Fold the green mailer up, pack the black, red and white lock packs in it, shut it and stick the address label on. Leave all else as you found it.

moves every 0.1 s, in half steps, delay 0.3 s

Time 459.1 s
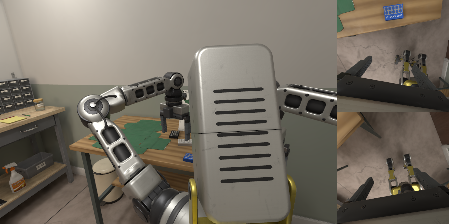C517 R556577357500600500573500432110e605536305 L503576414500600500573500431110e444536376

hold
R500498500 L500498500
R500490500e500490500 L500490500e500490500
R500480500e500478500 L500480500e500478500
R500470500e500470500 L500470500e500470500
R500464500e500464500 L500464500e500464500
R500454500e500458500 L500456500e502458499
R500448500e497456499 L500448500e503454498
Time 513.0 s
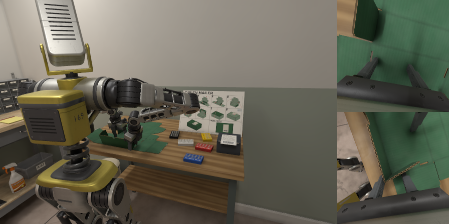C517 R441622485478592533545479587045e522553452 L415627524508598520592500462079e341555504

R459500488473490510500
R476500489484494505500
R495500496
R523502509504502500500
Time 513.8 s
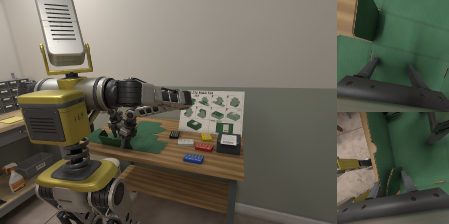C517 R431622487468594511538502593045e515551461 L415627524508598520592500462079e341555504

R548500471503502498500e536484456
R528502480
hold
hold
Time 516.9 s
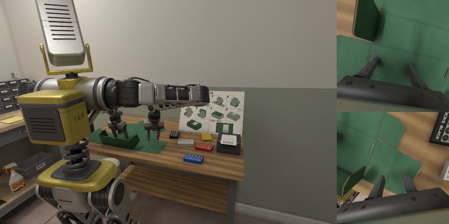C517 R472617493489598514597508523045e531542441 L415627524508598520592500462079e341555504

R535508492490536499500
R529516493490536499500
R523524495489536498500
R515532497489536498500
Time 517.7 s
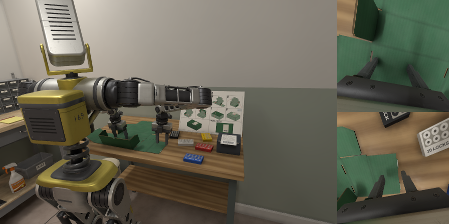C517 R485623489495600503594506467045e533544437 L415627524508598520592500462079e341555504

R494506506
R487504509
R480504510
R488504508501500502500e497498509
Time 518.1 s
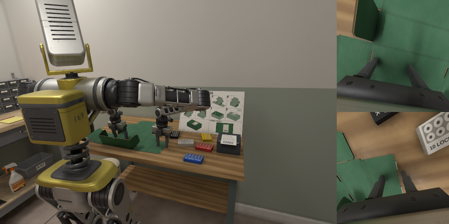C517 R485627489496600502592505461045e532546438 L415627524508598520592500462079e341555504

R493502504502500506500
R495498503503500512500
R495492503506498517500
R495486503510498522500
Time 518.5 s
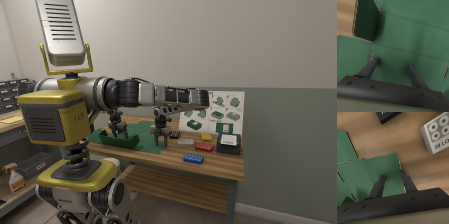C517 R483627490496600502592505461046e531546440 L415627524508598520592500462079e341555504

R495482503512500526500
R493480504511500528500
R492476505511498528500
R488468508512500526500
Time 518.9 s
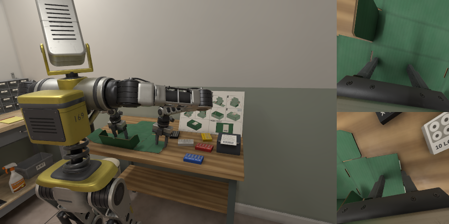C517 R483625490483598507591519462046e533545435 L415627524508598520592500462079e341555504

R482462509511500521500
R473460513507498515500
R463460517
R452462521
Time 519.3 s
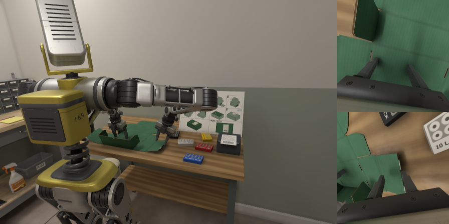C517 R482620490466593515585537464046e536543426 L415627524508598520592500462079e341555504

R442470525
R437482528
R442490525500498504500e489502543
R476480511497498495500
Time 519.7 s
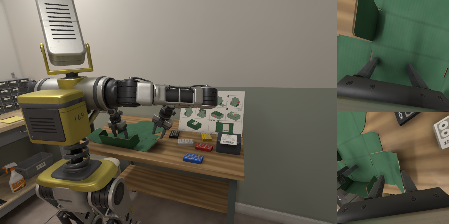C517 R476610493463592516584540464046e536541426 L415627524508598520592500462079e341555504

R509466503492498484500
R514464536491500475500
R503480572490500473500
R500506578490500478500
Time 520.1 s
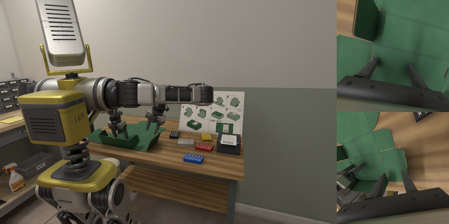C517 R469605496467593514586536464045e534540434 L415627524508598520592500462079e341555504

R504524566493500481500
R509532558495500484500
R507530555494500487500
R505518534
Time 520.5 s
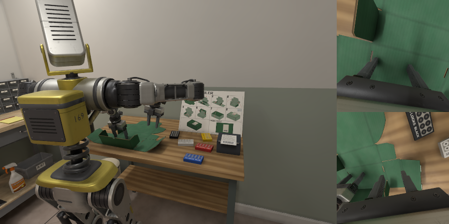C517 R470601507482598507590519462045e527538450 L415627524508598520592500462079e341555504

R501506513501500497500e492496510
R502502503e499490503
Re502496499
R501502502
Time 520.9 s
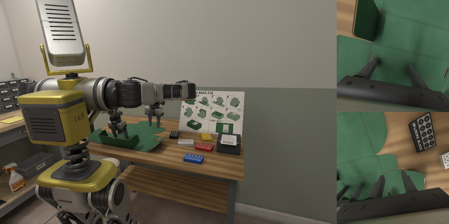C517 R472607518491600503592509461045e520540460 L415627524508598520592500462079e341555504

hold
hold
hold
R499536503498500497500
R498572501496500493500
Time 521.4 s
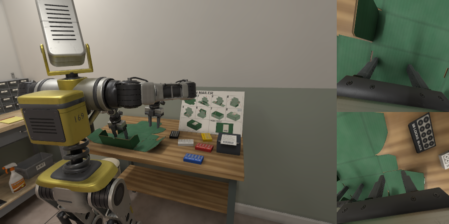C517 R472607518492600504592509461045e520539460 L415627524508598520592500462079e341555504

R498586501
R501580502
R501560502
R498538501
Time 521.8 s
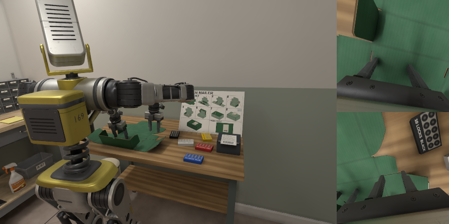C517 R471617518495600502592506461045e518543461 L415627524508598520592500462079e341555504

R495518503
R493506504
R487506509
R482504509e489496512
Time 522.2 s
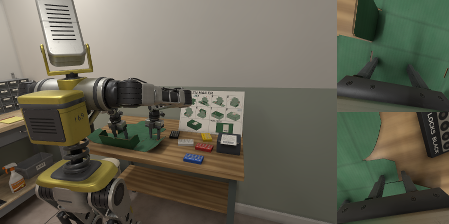C517 R471627518495600502592505461045e515549462 L415627524508598520592500462079e341555504

R485504507
R493502504500500504500
R493498504505500511500
R493494504506500517500
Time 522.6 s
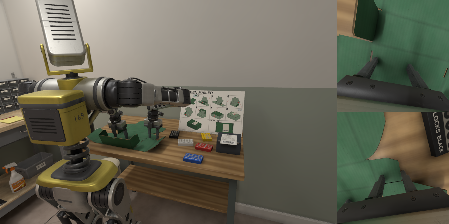C517 R469627519495600502592505461045e514549464 L415627524508598520592500462079e341555504

R493488504510500522500
R493482504512500526500
R493478504511500528500
R492476505511500528500
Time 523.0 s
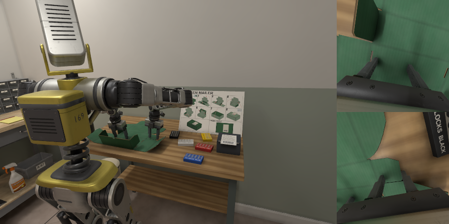C517 R469627519487599505591514461046e516549462 L415627524508598520592500462079e341555504

R487472506512498526500
R482468509510498522500
R474466512505500516500
R465466515
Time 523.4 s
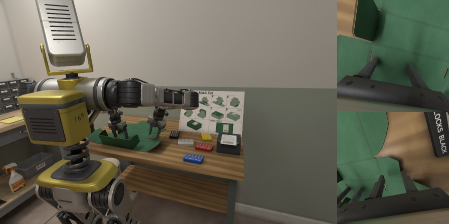C517 R469622519469594513587533463046e522550454 L415627524508598520592500462079e341555504

R452466521
R441470526
R431484530e469496541
R430504531
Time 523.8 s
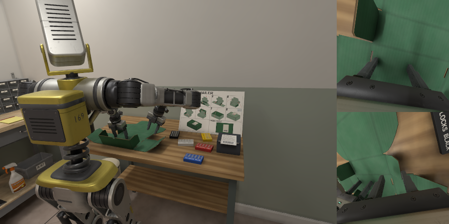C517 R466614520463592516584540464046e524549452 L415627524508598520592500462079e341555504

R436528527
R449548524
R461554518
R469540515
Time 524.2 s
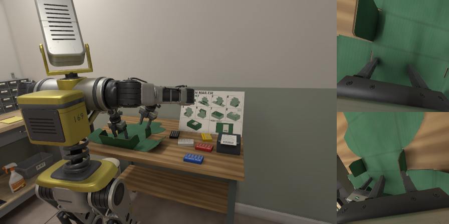C517 R452608526462591516584542464044e518546460 L415627524509597521592500462079e341555504

R479538511
R487532509
R492524505
R495518503
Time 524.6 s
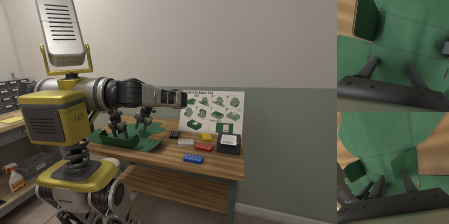C517 R444618529461591516584542464045e510552466 L415627524508598520592500462079e341555504

hold
R501504502499500498500
R508490502495500489500
R519474504490500478500
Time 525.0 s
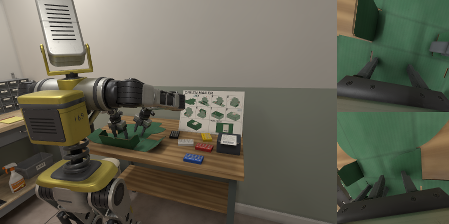C517 R442622530462591516584542464045e507555467 L415627524508598520592500462079e341555504

R532470506488500470500e482456528
R544480505486500466500e478456528
R554492503485500469500
R556502502484500472500
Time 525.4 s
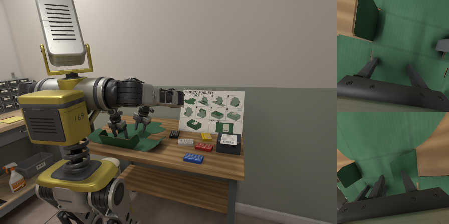C517 R445619530472595512588530463045e506551469 L415627524508598520592500462079e341555504

R543506501482498483500
R530506502479498497500
R524508501478500502500
R522506500478500502500
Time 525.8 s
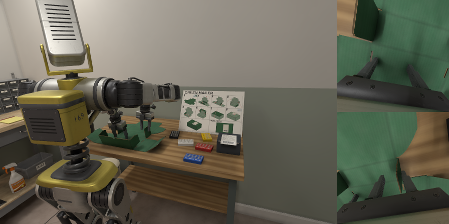C517 R456617530494600501592506461045e502545474 L415627524508598520592500462079e341555504

R513504501487500501500
R506502501496500500500
hold
R499502503
